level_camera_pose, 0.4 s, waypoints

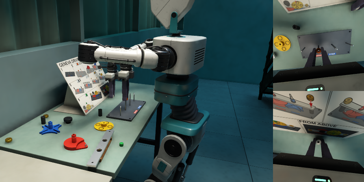R -153 526 1492, 0 100 0, 27 0 96, 22. L -50 451 1244, 0 100 1, 27 -1 96, 22. Base. Camera 541, 1 31 95, 100 -3 0
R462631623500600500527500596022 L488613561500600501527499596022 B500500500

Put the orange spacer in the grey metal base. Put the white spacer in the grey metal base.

R462631623500600500527500596001 L488615561500600500527500596000
